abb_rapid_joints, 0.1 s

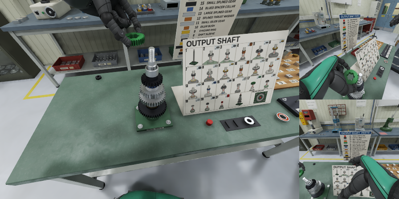R joints 125 69 -61 93 -71 86 -132, 502 -258 461, 0 61 -79, 100 0 0, 96, tips 15 -12 123, 21 106 124, 4 106 125, -13 107 122, -28 104 102. L joints 94 58 -47 117 97 -73 57, 481 84 329, -16 -59 -79, -97 26 0, 32, tips 15 -13 124, 15 -75 125, 7 -45 63, -11 -42 56, -22 -42 51. Torso joints 155. Base. Camera 192 10 430, 66 9 -75, 11 -99 -3
T_ROB_R: MoveAbsJ [124.5,68.6,-61.0,93.0,-70.8,86.0,-132.4], vmax, fine, tool0;
T_ROB_R: g_MoveTo 96.0;
T_ROB_R: Set_thumb [15.0,-12.0,123.1];
T_ROB_R: Set_index [21.1,105.6,124.2];
T_ROB_R: Set_middle [4.0,106.2,125.3];
T_ROB_R: Set_ring [-12.5,106.7,121.6];
T_ROB_R: Set_little [-28.1,104.4,102.2];
T_ROB_L: MoveAbsJ [93.9,57.9,-46.8,116.6,96.7,-72.8,57.3], vmax, fine, tool0;
T_ROB_L: g_MoveTo 31.5;
T_ROB_L: Set_thumb [15.4,-13.4,124.4];
T_ROB_L: Set_index [15.2,-75.0,125.2];
T_ROB_L: Set_middle [6.6,-44.8,63.0];
T_ROB_L: Set_ring [-10.5,-42.4,55.8];
T_ROB_L: Set_little [-21.9,-41.9,50.6];
Set_torso [154.5];
Set_base [0.0,0.0,0.0];

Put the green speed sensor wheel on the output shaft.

T_ROB_R: MoveAbsJ [124.5,68.6,-61.0,93.0,-70.8,86.0,-132.5], vmax, fine, tool0;
T_ROB_R: Set_thumb [14.9,-11.9,123.1];
T_ROB_L: MoveAbsJ [94.3,56.7,-47.3,116.8,95.7,-72.8,58.7], vmax, fine, tool0;
T_ROB_L: g_MoveTo 16.4;
T_ROB_L: Set_thumb [16.9,-33.3,121.4];
T_ROB_L: Set_index [17.2,-56.2,121.3];
T_ROB_L: Set_ring [-10.2,-42.3,55.9];
T_ROB_L: Set_little [-21.3,-41.4,50.9];
Set_base [0.0,0.1,0.0];
